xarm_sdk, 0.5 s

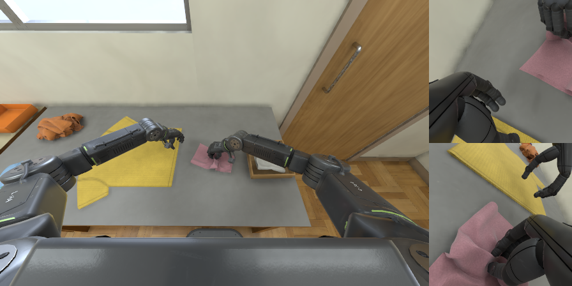R 492 2 804, 1 3 -100, 30 95 3, 6, tips 13 31 104, 17 49 105, 3 50 105, -10 50 102, -23 50 92. L 540 189 852, -7 5 -100, -82 57 8, 40, tips 12 -13 104, 18 -66 105, 3 -66 105, -11 -65 102, -23 -67 92. Base. Head 0 54. Camera 127 1 1446, 58 0 -82, 0 -100 0
right.set_servo_cartesian([492.3, 1.5, 803.7, 178.4, -0.1, 162.5])
right.set_gripper_position(62)
right.move_thumb(13.0, 31.2, 103.7)
right.move_index(17.5, 49.3, 105.0)
right.move_middle(3.3, 50.2, 105.2)
right.move_ring(-10.3, 49.6, 102.4)
right.move_little(-23.2, 49.9, 91.8)
left.set_servo_cartesian([540.1, 188.9, 851.8, 175.1, 0.3, -125.1])
left.set_gripper_position(422)
left.move_thumb(12.5, -13.3, 104.3)
left.move_index(17.7, -66.2, 105.1)
left.move_middle(3.3, -65.7, 105.3)
left.move_ring(-11.0, -65.5, 102.4)
left.move_little(-23.3, -67.2, 92.1)
base.move(0.0, 0.0, 0.0)
head.move(0.0, 54.5)

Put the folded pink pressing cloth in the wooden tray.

right.set_servo_cartesian([492.2, 1.2, 802.9, 178.6, 0.0, 162.5])
right.set_gripper_position(215)
right.move_thumb(12.9, 21.6, 104.2)
right.move_index(17.5, 56.8, 105.0)
right.move_middle(3.3, 56.7, 105.1)
right.move_ring(-10.3, 57.2, 102.4)
right.move_little(-23.3, 58.7, 91.8)
left.set_servo_cartesian([540.1, 189.1, 851.8, 175.1, 0.3, -125.1])
left.set_gripper_position(424)
left.move_thumb(12.2, -13.5, 104.3)
left.move_index(17.7, -66.6, 105.0)
left.move_middle(3.4, -65.6, 105.4)
left.move_ring(-10.9, -65.2, 102.4)
left.move_little(-23.2, -67.0, 92.0)
base.move(0.1, 0.0, 0.0)
